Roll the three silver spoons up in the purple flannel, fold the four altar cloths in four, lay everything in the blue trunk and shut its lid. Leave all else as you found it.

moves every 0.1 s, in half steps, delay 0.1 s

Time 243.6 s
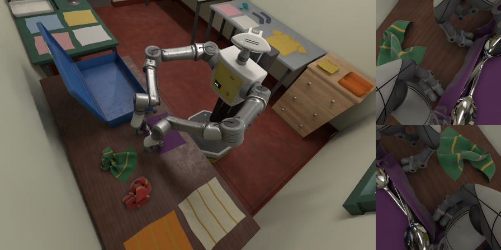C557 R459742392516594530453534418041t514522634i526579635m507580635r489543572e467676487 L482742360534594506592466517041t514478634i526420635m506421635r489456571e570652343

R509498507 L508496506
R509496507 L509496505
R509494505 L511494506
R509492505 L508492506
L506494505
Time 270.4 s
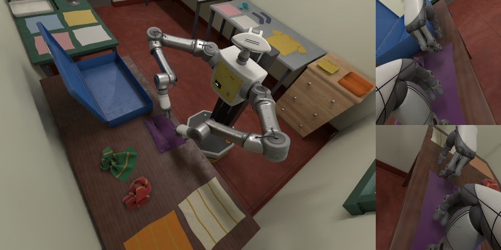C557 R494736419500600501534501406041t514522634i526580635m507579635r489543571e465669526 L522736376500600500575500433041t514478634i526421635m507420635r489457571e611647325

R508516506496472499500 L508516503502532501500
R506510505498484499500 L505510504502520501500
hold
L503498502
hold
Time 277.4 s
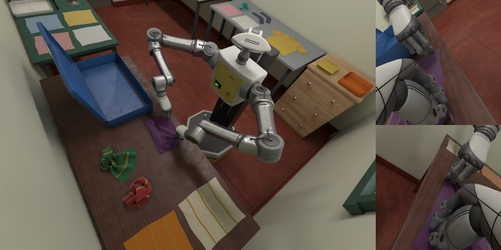C557 R495739421501600499546499411002t517541634i526560635m507560635r489543572e465670527 L521739378500600501563501423000t518454632i525440635m507441633r489454560e608651325

R500486500t501503500i500495500m500496500 L501486498t500494498
R500488500t501503500i500497500 L501490498t500494498
R502494501t500504499i499498499m500498499r500500499 Lt500494498m500503499
Rt501509497i499495498m500496498r500500497 Lt500494498
Rt501513495i498493497m499494497r500500497 Lt500494498
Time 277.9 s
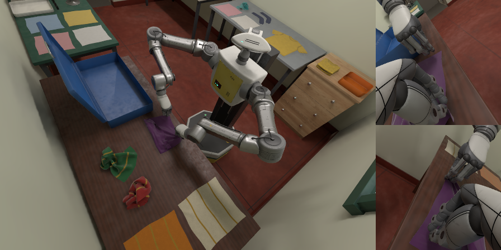C557 R495737421501600499546499411000t518545634i526556635m507555635r489543571e465668527 L521737378500600501563501423000t518454632i525440635m507441634r489454560e609650325

Rt500504499i499497499m500498499r500500497 Lt500494498
R503500500t500502499i499499499m500501500 Lt500494498
R505502497500502500500t499500500i500501500r500500501 Lt500494498
R508504493t499496500i500504500m500505501r500500503 Lt500494498
R509506495500502500500t499494501i500505501m500506501r500500504 Lt500494498i499505499
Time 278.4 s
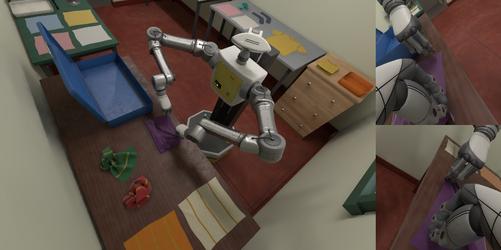C557 R495737420501600499545499411000t518545634i526557635m507555635r489543568e465669526 L521737378500600501563501423000t518454632i525439635m507441634r489454560e609650325

R509506495500502500500t499495500i500504500r500500502 Lt500494498
R507506495499502502500i500503500m500503500 Lt500493498
R505506497499502502500t500498500i500503500m500503500 Lt500493498m500504499
R505506497t500497500i500503500 Lt500493498
R507506498500502500500t499497500i500503500m500504500 Lt500492498i499506498
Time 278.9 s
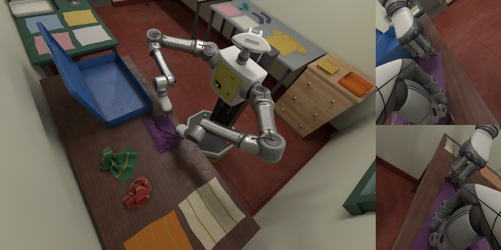C557 R496739419500600499544499410007t517539634i526563636m507562635r489543571e465671525 L521737378500600501563501423000t518454633i525440635m507442634r489454560e609650325

R504508498t499494500i500506500m500506500 Lt500492497m499504498
R503508500t499492500i500508500m500509500 Lt500492497
R503508500t498490500i500510500m500510500 Lt500492497i499507498m499505498
R503508500t498489500i500511500m500511500 Lt500492497
R503508500 Lt500491497
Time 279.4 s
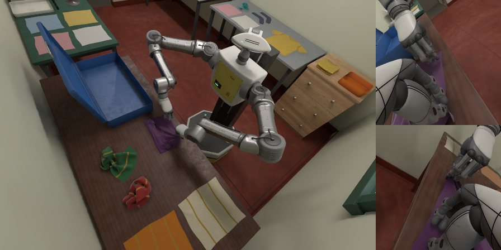C557 R497742418500600499543499410029t515528634i526573635m507574635r489543571e465673524 L521737378500600501563501423000t518454633i525440636m506442634r489454560e609650325

R503508500 Lt500491497
R503510500 Lt500491497
R502508501 Lt500491497
Lt501491497
Lt501491497
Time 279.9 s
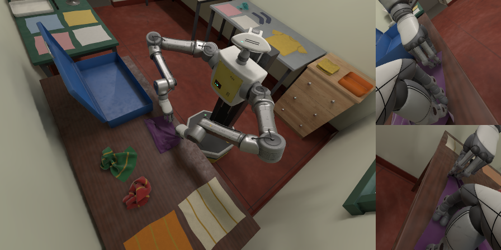C557 R497744418500600499543499410041t514522634i526579635m507579635r489543571e465675523 L521737378500600501563501423000t518454633i525440636m506443634r489454560e609650325

Lt501491497
Lt501491497
Lt501491497m500505498
R502502501 Lt501491496
Lt501491497
R503502500 Lt501490497
Lt501490497
R503504502 Lt501490497i499507498
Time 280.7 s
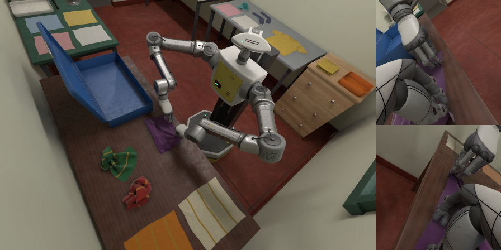C557 R497744417500600499543499410041t514522634i526579635m507579635r489543571e465675523 L521737378500600501563501423000t518454633i525440636m506443635r489454560e609650325

Lt501490496i499508497
Lt501490496
R502504501 Lt501490496m500506497
Lt501490496
Lt501490496
Lt501490497
Lt501490497
Lt501490497
Ri500501500 Lt501490496
Lt501490496
Lt501490496
Lt501490496
Lt501490497
Lt501490497
R503506500 Lt501490497
R504504498t500502500i500499500m500499500 Lt501490496
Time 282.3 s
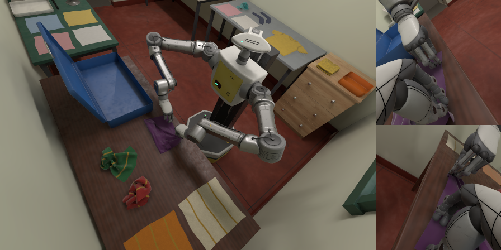C557 R497745417500600499543499410042t514521634i525580635m507579635r489543571e465675523 L521737378500600501563501423000t518454634i526441635m507443635r489454560e609650325

R504504498t501508499i500496500m500496499r500500499 Lt501490496
R504504498t501516497i499493499m500493498r500500497 Lt501490496
R504506498t502523495i499490498m500490497r500500497 Lt501490496
R504504498t501518496i499490498m500491498r500500497 Lt501490496
R503504500t500511497i500492499m500493499r500500497 Lt501490496
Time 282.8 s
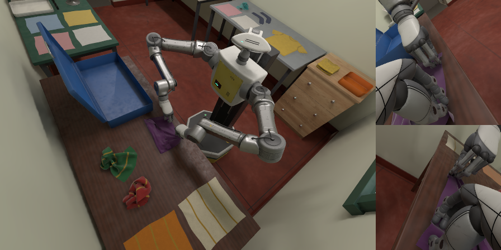C557 R498745416500600499543499410011t518542630i524570634m507569633r489543568e465676522 L521737378500600501563501423000t518454633i526441635m507443635r489454560e609650325

R503504500t499506498i500494499m500495499r500500497 Lt501490497
R503504500t498499501i500497500m500498500r500500497 Lt501490497
R503504500t498497502i500499501m500499501r500501497 Lt501489497
R501504498t498494503i500501501m500501502r500501497 Lt501490496
R501504498t498496502r500501497 Lt501490496
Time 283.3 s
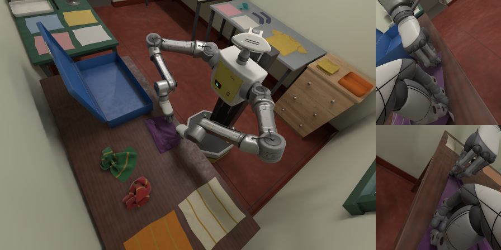C557 R498745416501600499543499410005t518543631i524564633m507565633r489544563e464677521 L521737378500600501563501423000t518454634i526441636m507442635r489454560e609650325

R501504498t499496502r500501498 Lt501490496
R504506498m500500501r500502499 Lt501490496
R504506498t499497501i501502501r500501501 Lt501490496
R502506497t499503499i500498500m500498499 Lt501490496
Rt500509497i500495499m500496498 Lt501489497
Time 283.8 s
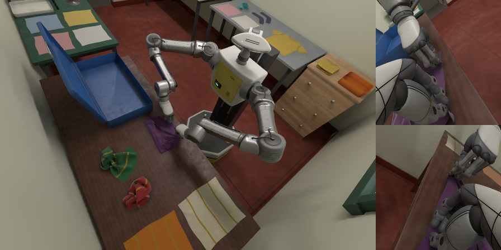C557 R499745415500600499543499410007t517541632i525564634m507564634r489546562e464677520 L521737378500600501563501423000t518454633i526441635m507443635r489454560e609650325

R504504498t501513496i499494499m499494498r500500499 Lt501489497
Rt500511496i499495499m499495498 Lt501489497
R503504500t500508497i500496499m500496499r500501498 Lt501490496
R504504498t500509496i500495499m500496499 Lt501490496m499507497
R504504498t500509496 Lt501490496
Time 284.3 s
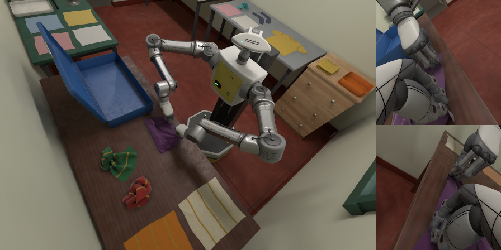C557 R499745414500600499543499410000t518547631i525560633m506558632r489547560e464677520 L521737378500600501563501423000t518454634i526441636m507442635r489454560e609650325

Rt500510496 Lt501489496
Rt500510497i499495499m500498500 Lt501489496
Rt500511497m500498500 Lt501489496
R502506501t500511496i499495499m500497499 Lt501489496
Rt500512495i499494498m500496498 Lt501489496
Rt500512495m500496499 Lt501489496
Rt500512495 Lt501489496
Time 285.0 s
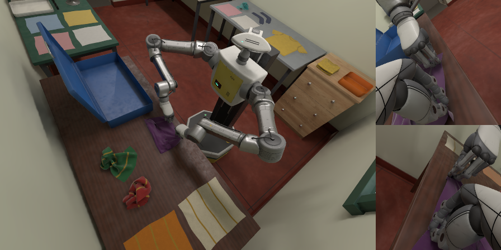C557 R499745414500600499543499410000t518547631i525559634m506555632r489547560e464677519 L521737378500600501563501423000t518454634i526441636m507443635r489454560e609650325

R503506502t500512495 Lt501489496
Rt501513495i499493498m500497499 Lt501489496
Rt501513495 Lt501489496
R502498501500500500500t501513495 Lt501489496
Rt500511496 Lt501489496
Rt500507497i499495498 Lt501489496
R503496502t500505498i498495499m500499500 Lt501489496
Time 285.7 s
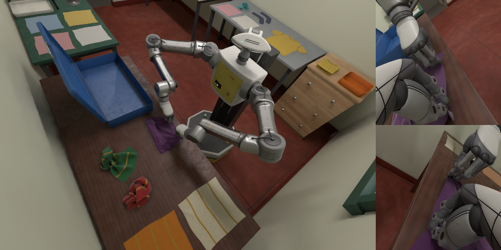C557 R499745414501600499543499410000t519550631i526558634m506554632r489547560e464677520 L521737378500600501563501423000t518454634i526441636m507443635r489454560e609650325

R503492502t500505498 Lt501489496
R502488501t499505498 Lt501489496
R502486501t500505499i499494498 Lt501489496
R500486500t500505499 Lt501489496
R500488500t499492503i501499500m500503503r500497511 Lt501489496
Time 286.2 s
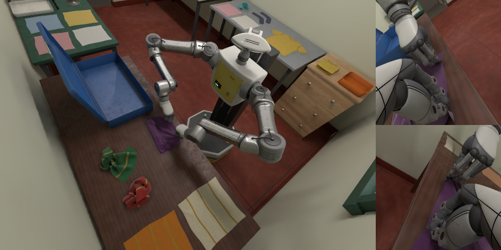C557 R499743414500600499543499410000t519550632i525559635m507554633r489547560e464675520 L521737378500600501563501423000t518454634i526441636m507443635r489454560e609650325

R500492500t499496503i500496501m500500503 Lt501489496
Rt499496502i500499500m500503502 Lt501489496
Rt500506498i499496498m500498499r500500501 Lt501489496
R502498501t501507497i499496498m500497498 Lt501489496
R502496501t500501499i499500499m500501499 L499498504t501489496
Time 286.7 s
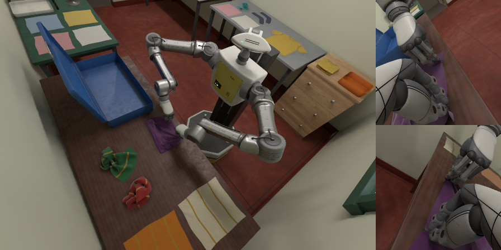C557 R499742414500600499543499410000t518547634i526557635m507556635r489544570e464675520 L521737378500600501563501423000t518454634i526441636m507443635r489454560e609650325

Rt499497500i500501500m500503500r500500501 L498498506t501489496
R502496501t499491501i500506500m500508501 L497498508t501489496
Rt499495501i500503500m500504501 L498498509t501489496
R502496501498500499500t499494500i500505500m500505500 L499498507t501489496
Ri500502500m500502500 L498500506t501489496
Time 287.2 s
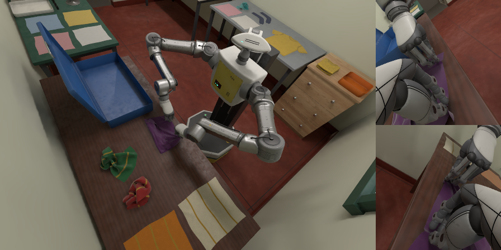C557 R499741414501600499543499410005t517540634i525561635m507561635r489544571e464674520 L520737379500600501563501423000t518454634i526441636m507443635r489454560e607650325

Rt499495500i500505500m500505500 L498500506t501489496
R501500498t500497500i500502500m500502500 Lt501489496
Rt499495500i500505500m500505500 L499498504t501489496
Rt499493500i500507500m500507500 Lt501489496
Rt498491500i500510500m500510500 L499498504t501489496
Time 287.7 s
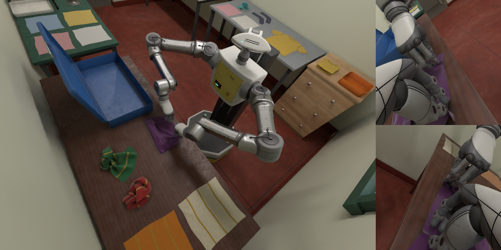C557 R499741413501600498543498410017t516534634i525567635m507567635r489544571e464675520 L519737380500600501563501423000t518454634i526441636m507443635r489454560e606650326

R502500501t498490500i500511500m500511500 Lt501489496
R502502501t498489500i500511500m500511500 L501500506t501489496
R502504501t498490500i500510500m500510500 Lt501489496
R502504501t499493500 L499500504t501489496
R502506501 Lt501489496
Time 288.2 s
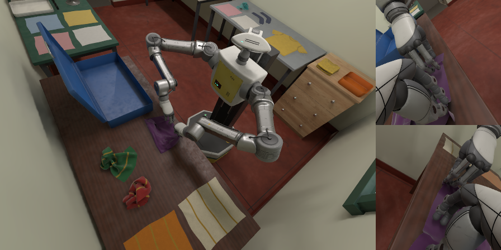C557 R499742413501600498543498410049t513518634i525584635m507584635r489544571e464675520 L519737381500600501563501423000t518454634i526441636m507443635r489454560e606650326

R502506501 L500500503t501489496
R502506501 Lt501489496
R502506501 L502502504t501489496
R502506501 Lt501489496
L500500503t501489496
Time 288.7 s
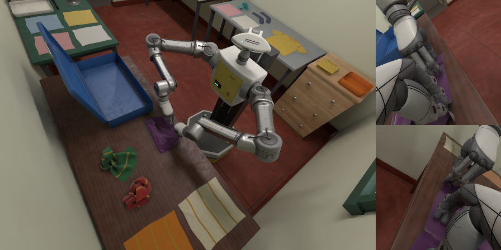C557 R499744413501600498543498410053t513516634i525585635m507586635r489544571e464677520 L519738381500600501563501423000t518454634i526441636m507443635r489454560e605650326

Lt501489496
Lt501489496
Lt501489496
R502500501 Lt501489496
R502504501 Lt501489496
R503504500 Lt501489496
R503504500 Lt501489496
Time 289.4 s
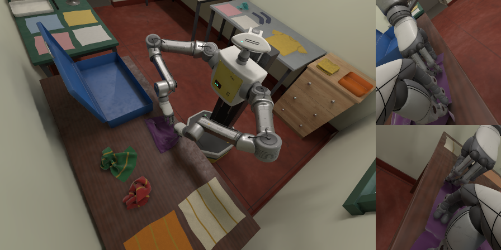C557 R499744413501600498543498410053t513516634i525585635m507586635r489544571e464677520 L519738381500600501563501423000t518454634i526441636m507443635r489454560e605650326

R502506501 Lt501489496
Lt501489496
Lt501489496
Lt501489496
R502504501 Lt501489496
Lt501489496
Lt501489496
Lt501489496
Lt501489496
Lt501489496
Lt501489496
Lt501489496
Lt501489496
Rt500501500 Lt501489496
Lt501489496
Rt500502500 Lt501489496
R502504501t500507500i500497500m500497500 Lt501489496
Rt501514499i500494500m500494499r500500497 Lt501489496
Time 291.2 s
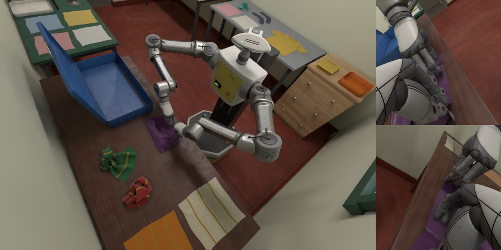C557 R499745413501600499543499410053t513516634i525585635m507585635r489544571e464677519 L519738381500600501563501423000t518454634i526441636m507443635r489454560e605650326

Rt502521497i499491499m500492498 Lt501489496
Rt501520496i499491499m500492498r500500497 Lt501489496
R503504500t500510498r500500497 Lt501489496
Rt499502500m500497500 Lt501489496
R502504501t498494502i501501501m500501502r500500501 Lt501489496
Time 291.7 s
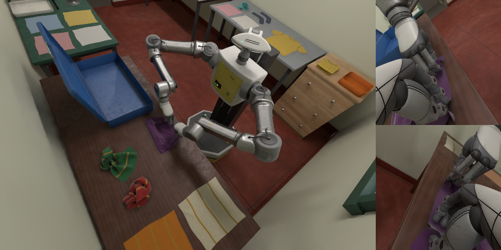C557 R499745413501600498543498410022t516536631i525575634m507575633r489544566e464678519 L519738381500600501563501423000t518454634i526441636m507443635r489454560e605650326

Rt497488502i501504501m500504502r500500504 Lt501489496
Rt497486502i501506501m500506501r500500505 Lt501489496
Rt498486502i501507501m500505501 Lt501489496
Rt498487502i501506501 Lt501489496
Rt498488502 Lt501489496
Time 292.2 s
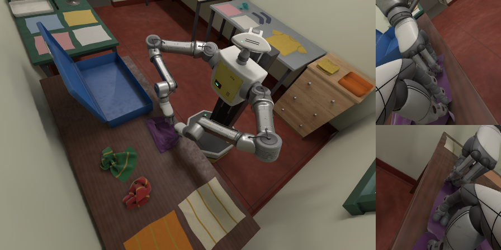C557 R499745413501600498543498410037t515527633i526580635m507581635r489544571e464678519 L519738381500600501563501423000t518454634i526441636m507443635r489454560e605650326

Rt498488501 Lt501489496
Rt499495501i500498500m500498500 Lt501489496
Ri499499500m500499500 Lt501489496
Rt500504500i499497499m500498499 Lt501489496
R499506502t501510499i499495499m500496499r500500497 Lt501489496
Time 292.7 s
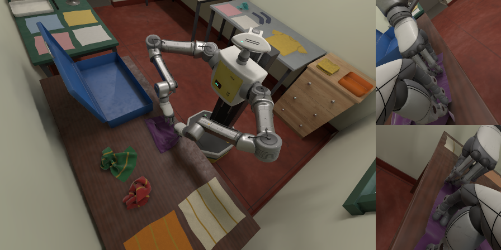C557 R499745413501600499543498410041t514523634i525581636m507580635r489544571e464677519 L519738381500600501563501423000t518454634i526441636m507443635r489454560e605650326

Rt501516497i499492499m500493498 Lt501489496
Rt502520496i499491499m500491498r500500497 Lt501489496
R502504501t501516496i500492499m500492498r500500497 Lt501489496
Rt500507498r500500497 Lt501489496
R502504501t498499501m500498501r500500497 Lt501489496
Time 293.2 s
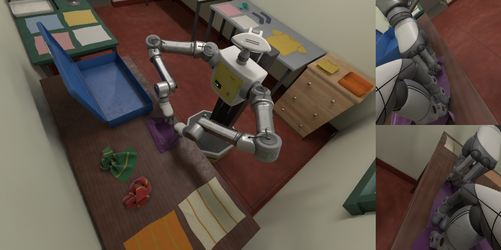C557 R499745412501600498543498410009t518544630i525570634m507569632r489544566e464678519 L519738381500600501563501423000t518454634i526441636m507443635r489454560e605650326

Rt498494503i500500501m500501502r500501497 Lt501489496
Rt498493503r500501497 Lt501489496
R500504503 Lt501489496
R500506503i501501501 Lt501489496
Rt499494502i501502501m500501501r500500503 Lt501489496
Rt498491502i501504501m500503501r500499506 Lt501489496
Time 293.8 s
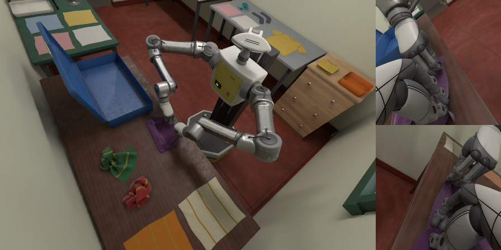C557 R499745412501600498543497410013t517539632i525568634m507569634r489545562e464678519 L519738381500600501563501423000t518454634i526441636m507443635r489454560e605650326

Rt498490502i501505501m500503501r500499506 Lt501489496
Rt498489502m500503501r500499506 Lt501489496
R500506503t498488502i500504501m500503501 Lt501489496
Rt498488502i500504501 Lt501489496
Rt498488502 Lt501489496
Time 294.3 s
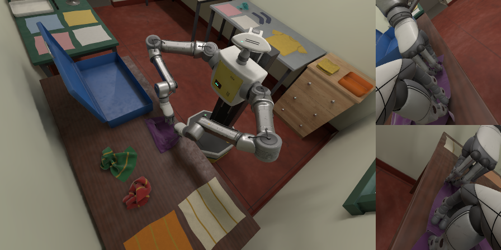C557 R500745412501600498543498410022t516533633i525572635m507572635r489543571e464678518 L519738381500600501563501423000t518454634i526441636m507443635r489454560e605650326

Ri501501500m501500500 Lt501489496
R499506502m500499500 Lt501489496
Rt500498501i500497500m500497500 Lt501489496
Rt500504499i499496499m499497499r500500499 Lt501489496
Rt501514496i499493498m500493497r500500497 Lt501489496
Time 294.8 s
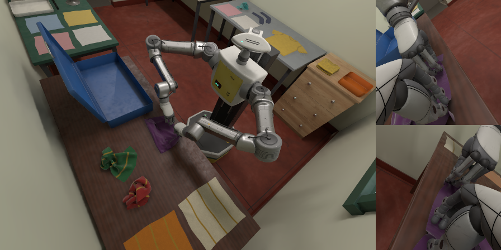C557 R500745412501600498543498410023t515531634i526571635m507571635r489543571e464678518 L519738381500600501563501423000t518454634i526441636m507443635r489454560e605650326

Rt502520494i499490497m500491496 Lt501489496
Rt501518495r500500497 Lt501489496
R502504501t500510497i499495499m499496499r500500497 Lt501489496
R502504501t499504499i499497500m500497500r500500497 Lt501489496
Rt499501500i500498500m500499501r500500497 Lt501489496
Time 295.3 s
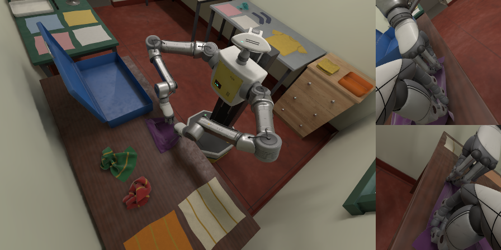C557 R500745412501600498543498410000t519548630i524563633m506561632r489543566e464678518 L519738381500600501563501423000t518454634i526441636m507443635r489454560e605650326

R502506501t498499501m500500501r500501497 Lt501489496
R502508501t498496502i500500501m500502502r500501497 Lt501489496
Rt498495502i500501501r500501497 Lt501489496
R500508503t498494502m500502501r500501498 Lt501489496
Ri501503502m500502501r500501500 Lt501489496
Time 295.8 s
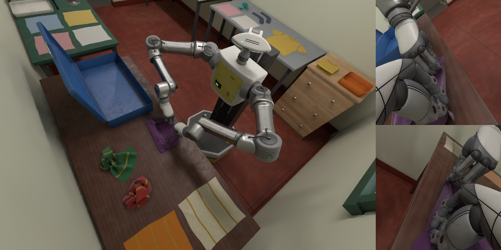C557 R500745412501600498543497410000t518545631i524561633m506562633r489545562e464678518 L519738381500600501563501423000t518454634i526441636m507443635r489454560e605650326

Rt498494502m500503501r500500503 Lt501489496
R500508503t498492503i501504502m500503502r500498510 Lt501489496
R502508501t499496502m500501501r500498508 Lt501489496
Rt499501501i500502501m500498500r500500503 Lt501489496
Rt500503499i500501500m500497499r500500497 Lt501489496
R500508503t500507498i500497499m500495498r500500497 Lt501489496
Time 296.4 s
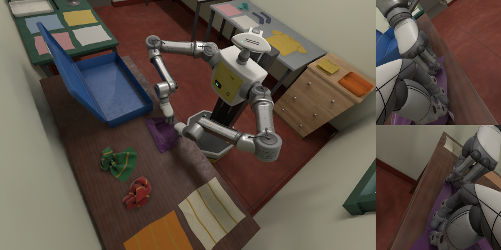C557 R500745412501600498543498410002t517543633i525562634m506562634r489544569e464678518 L519738381500600501563501423000t518454634i526441636m507443635r489454560e605650326

Rt501514495i499493498m500493497r500500497 Lt501489496
Rt501513495m500494497r500500497 Lt501489496
R500506503t501512495m500495498 Lt501489496
Rt501513495i499493498r500501497 Lt501489496
Rt501513495r500501497 Lt501489496
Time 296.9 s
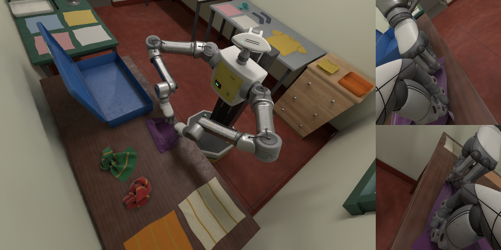C557 R500745411501600498543497410000t518547632i525561634m507557632r490543565e464678518 L519738381500600501563501423000t518454634i526441636m507443635r489454560e605650326

Rt501513495 Lt501489496
Rt501514494i499492497m499495498r500501498 Lt501489496
Rt501514494 Lt501489496
Rt501514494r499501499 Lt501489496
Rt501514494r499501499 Lt501489496
Rt501514494 Lt501489496
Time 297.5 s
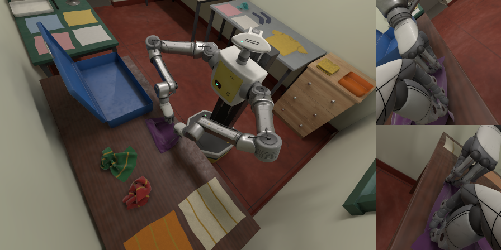C557 R500745411501600498543497410000t518547632i525560634m506556632r488546560e464678518 L519738381500600501563501423000t518454634i526441636m507443635r489454560e605650326

Rt501514494 Lt501489496
Rt501514495 Lt501489496
Rt501514495 Lt501489496
Rt501514494 Lt501489496
Rt501512495i498493498m500496499 Lt501489496
R502502501t500510496m500497499 Lt501489496
R502498501t500509496i499494498m500498499 Lt501489496
R500494503t500509496i499494498 Lt501489496
R500490503t500508497 L503498500t501489496
R502488501t500508498m500498500 Lt501489496
R500488500t500507498i499495499 Lt501489496
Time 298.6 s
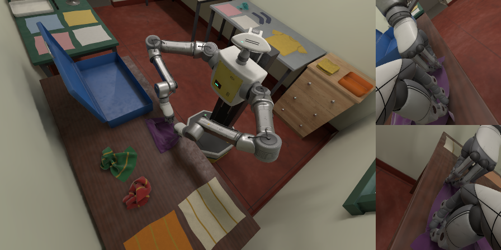C557 R500744412501600498543498410000t518547632i525560634m506556633r488546560e464677518 L519738381500600501563501423000t518454634i526441636m507443635r489454560e605650326

R499488502t500507497 Lt501489496
R499488502t500508497i499494498 L503500500t501489496
R498490503t500508497 L501498498t501489496
R498490503t500508497 Lt501489496
R498490503t500508497 L501498498t501489496
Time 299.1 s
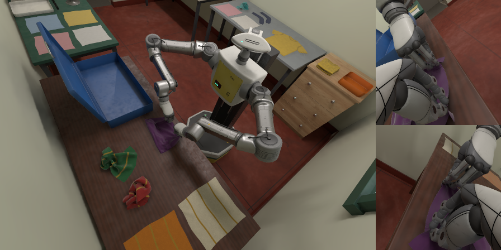C557 R499741412501600498543498410000t518547633i525560635m506555633r488546560e464675519 L519738381500600501563501423000t518454634i526441636m507443635r489454560e605650326

R498488503t500508497 L501498498t501489496
R496490502t500508497 L500498497t501489496
R496492502t500508497 Lt501489496
Rt500508497 Lt501489496
R500496503t500508497 Lt501489496
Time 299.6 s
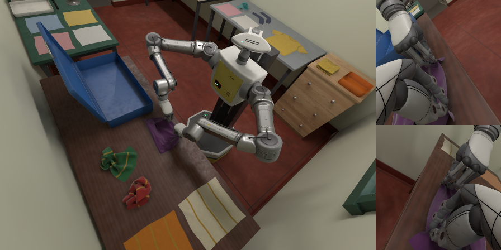C557 R498739412501600498543498410000t518547633i525560635m506555633r488546560e464674519 L518738380500600501563501423000t518454634i526441636m507443635r489454560e606651326

Rt500508497 Lt501489496
Rt500508497 Lt501489496
Rt500508497 Lt501489496
Rt500508497 Lt501489496
R500496500t500508497 L500494500t501489496
R494488498t500508497 L495486493501500498500t501489496
R488478496501500498500t500508497 L490478490t501489496
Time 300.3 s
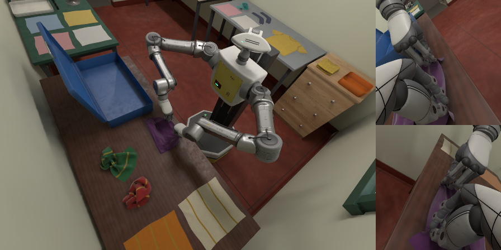C557 R497738412501600498543498410000t518547633i526560635m506555633r488546560e464673519 L518737380500600501563501423000t518454634i526441636m507443635r489454560e606650326

R487474494502500497500t500508497 L487474487501500498500t501489496
R487476494502500497500t500508497 L487474487502500497500t501489496
R487478494502500497500t500508497 L486476486t501489496
R485478493502500497500t500508497 L484478488502500497500t501489496
R483480492502500497500t500508497 L483478489501500496500t501489496
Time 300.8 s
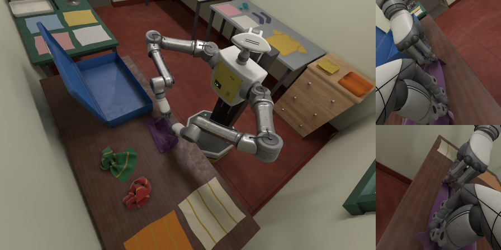C557 R493733410504600500543498410000t518547633i526560635m506555633r488546560e464669518 L514731376502600503563501423000t518454634i526441636m507443635r489454560e605650326

R483482492502500497500t500508497 L483480489501500496500t501489496
R483480492502500497500t500508497 L481478488502500497500t501489496e481500505
R482480491502500497500t500508497 L481478488504500495500t501489496e481502505
R480480490504500495500t500508497 L479478488504500495500t501489496e478506505
R480484490504500495500t500508497 L477482490504500495500t501489496e475510506
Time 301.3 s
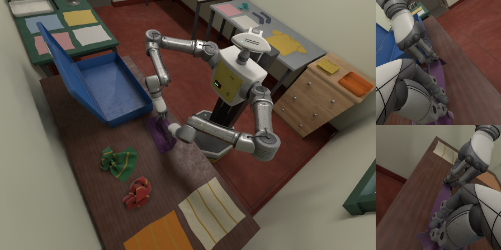C557 R489728408507600502543499410000t518547633i526560635m506556633r488546560e464667515 L510726373506600506563501423000t518454634i526441636m507443635r489454560e601650327

R480486490504500495500t500508497 L476486489504500495500t501489496e474506507
R480488490504500495500t500508497 L477488487502500494500t501489496
R479490488504500495500t500508497e500496477 L477490487501500496500t501489496
R479492488502500497500t500508497 L477492487502500497500t501489496
R479492488502500497500t500508497 L474492487504500495500t501489496
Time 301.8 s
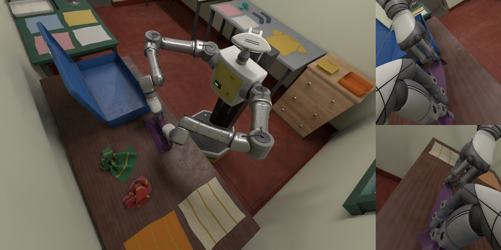C557 R483725405512599506543500410000t518547633i526560635m506556633r488546560e464666510 L503723369510599509563500423000t518454634i526441636m507443635r489454560e595652329

R477494487504500495500t500508497 L474494487504500495500t501489496
R477496487504500495500t500508497 L474494487502500497500t501489496
R477498487502500497500t500508497 L476496486502500497500t501489496
R479498488502500497500t500508497 L476498486502500494500t501489496
R479500488504500495500t500508497 L476500486502498494500t501489496
